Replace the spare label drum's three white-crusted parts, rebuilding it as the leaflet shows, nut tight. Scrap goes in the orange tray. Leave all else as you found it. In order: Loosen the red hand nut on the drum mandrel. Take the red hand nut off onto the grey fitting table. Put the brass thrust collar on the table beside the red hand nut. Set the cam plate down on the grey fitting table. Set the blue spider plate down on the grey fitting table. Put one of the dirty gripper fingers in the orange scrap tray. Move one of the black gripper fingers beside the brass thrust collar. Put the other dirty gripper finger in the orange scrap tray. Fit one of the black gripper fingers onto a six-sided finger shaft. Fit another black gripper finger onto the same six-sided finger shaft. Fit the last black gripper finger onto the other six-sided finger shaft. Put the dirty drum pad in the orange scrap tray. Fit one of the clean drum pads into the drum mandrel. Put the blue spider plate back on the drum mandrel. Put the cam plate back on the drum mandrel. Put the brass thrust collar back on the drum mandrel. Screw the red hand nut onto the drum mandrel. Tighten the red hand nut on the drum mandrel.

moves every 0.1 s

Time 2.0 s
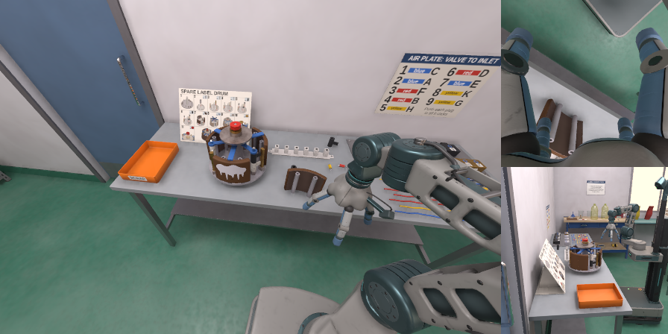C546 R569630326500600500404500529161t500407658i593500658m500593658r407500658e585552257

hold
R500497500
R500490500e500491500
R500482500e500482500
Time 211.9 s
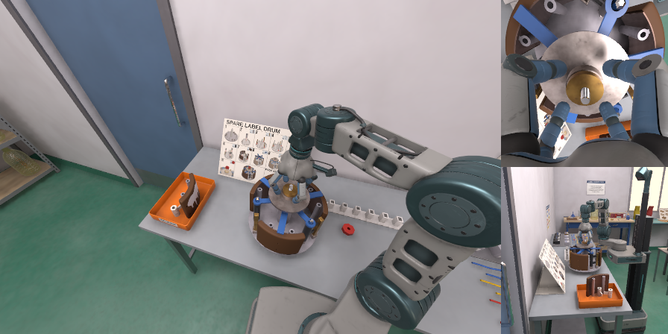C546 R535624347500600500402500481070t500456657i545500658m500545658r455500658e572552285

R500489500
R500489500
R500489500
R500489500
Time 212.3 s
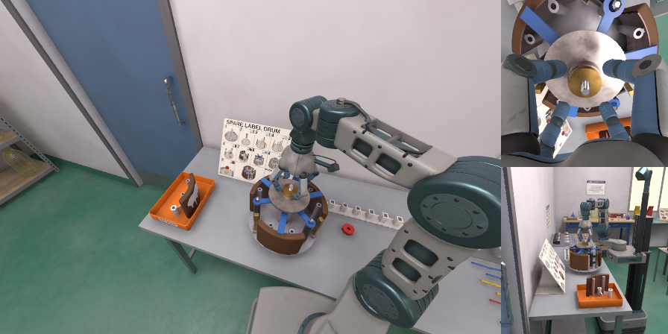C546 R535619347500600500402500481070t500456657i545500658m500545658r455500657e572552285

R500490500
R500493500
R501497500
hold
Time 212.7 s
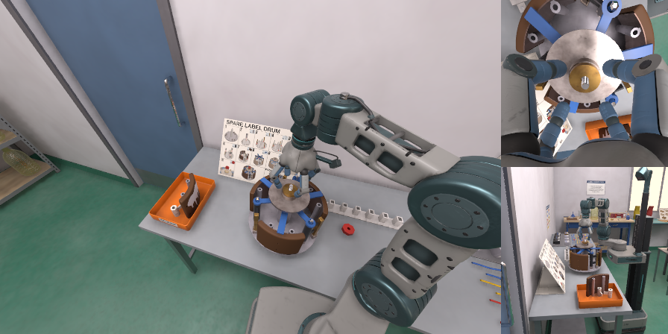C546 R535616347500600500402500481070t500456657i545500658m500545658r455500657e572552285

R500500500
hold
R499499500
R497498499
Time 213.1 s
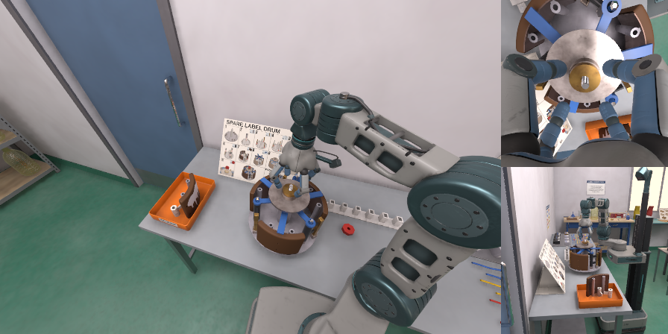C546 R535616347500600500402500481070t500456657i545500658m500545658r455500657e572552285

R496497499500500501500
R497498499
R500501500
R500503500
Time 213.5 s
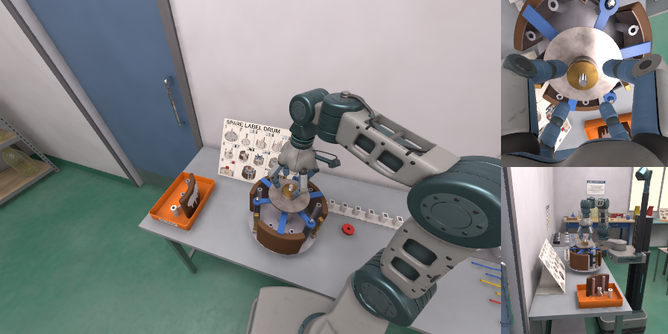C546 R534615347500600500402500481070t500456657i545500658m500545658r455500657e572552285

R500505500
R500505500
R500505500
R500505500
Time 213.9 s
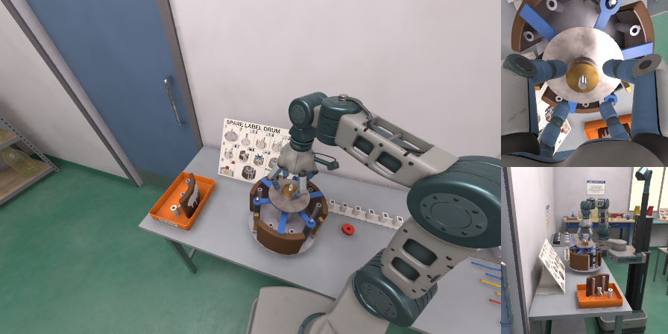C546 R534618347500600500402500481070t500456657i545500658m500545658r455500657e572552285

R500505500
R500504500
R500505500
R500505500
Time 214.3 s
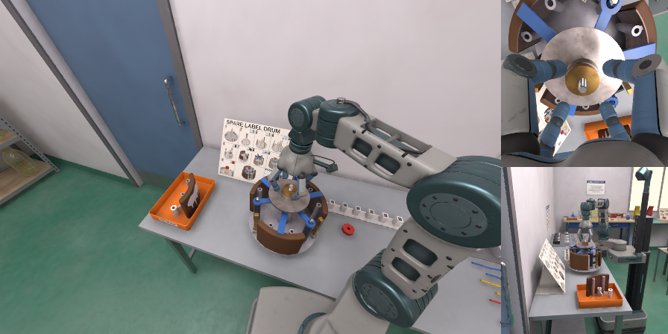C546 R534620347500600500402500481070t500456657i545500658m500545658r455500657e572552285

R500505500
R500504500
R500505500
R500505500
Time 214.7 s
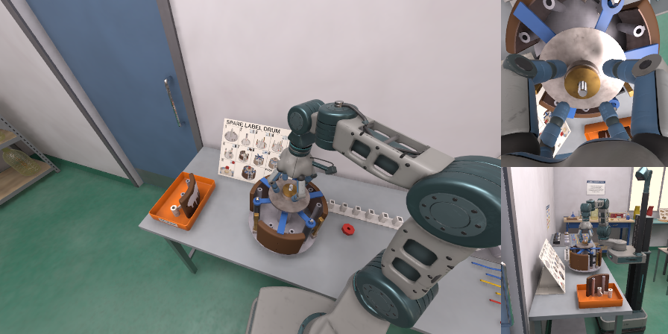C546 R534622347500600500402500481070t500456657i545500658m500545658r455500657e572552285

R500505499
R500505499
R500504500
R500503500
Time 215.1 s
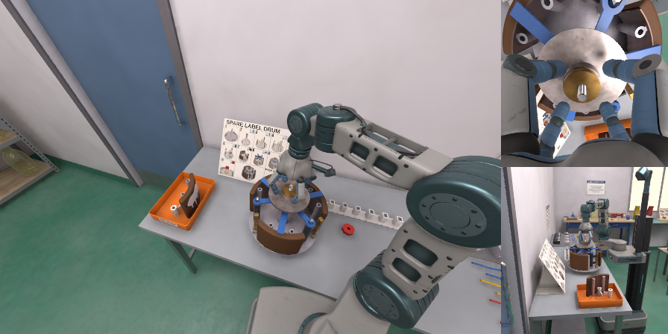C546 R534624347500600500402500481070t500456657i545500658m500545658r455500657e572552285

R500501500
hold
hold
hold
R500491500
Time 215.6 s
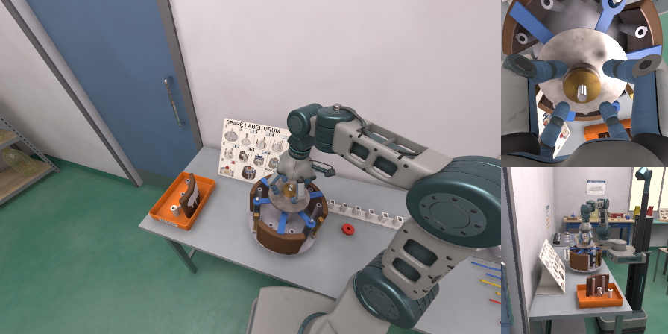C546 R534624346500600500402500481070t500456657i545500658m500545658r455500657e572552285

R501481500t500504500i495500500m500495500r505500500
R504474500
R509473499t500501500i499500500m500499500r501500500
R520479497t500503500i494500499m500494499r506500499
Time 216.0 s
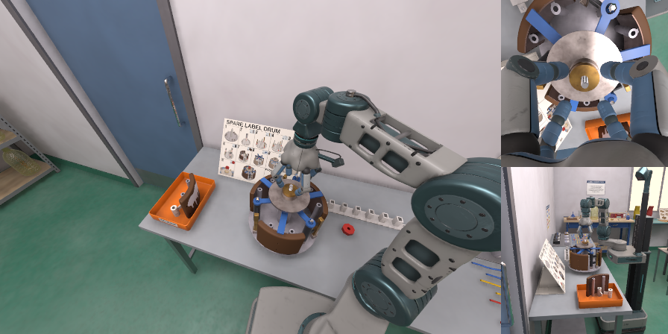C546 R537613346499600500402500480064t500459657i541500658m500542658r459500657e573552284

R532487496t500499500i499500500m500499500r501500500
R543499495t500504499i493500498m500493498r507500498
R550509494t500501500i501500500m500501500r499500500
R552517493500499499500i501500500m500501500
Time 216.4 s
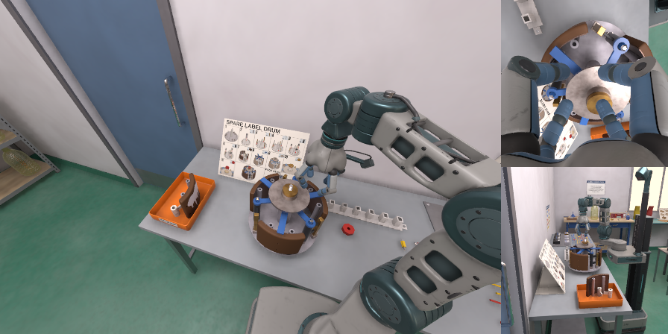C546 R556614344499600500402499480057t500461657i538500657m500538657r462500657e579551277

R551521494500498499500t500499501r498500501
R549526494500498500500
R547530494500498500500
R544533494500497499500
